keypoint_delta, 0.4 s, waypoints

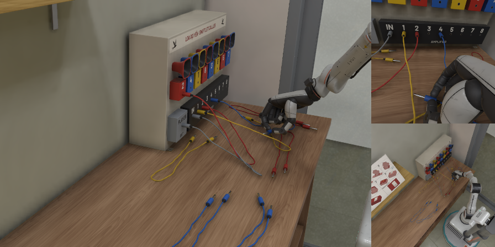R 335 661 1577, -36 88 -30, -65 -1 76, 0, tips 25 51 155, 26 78 157, 9 63 95, -14 59 84, -31 58 76. Base. Camera 684, 2 37 93, 100 -4 0

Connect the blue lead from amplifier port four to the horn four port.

R481416506483499513491501518t501511495i502490494m500500497r499501498l500501497 B500500500
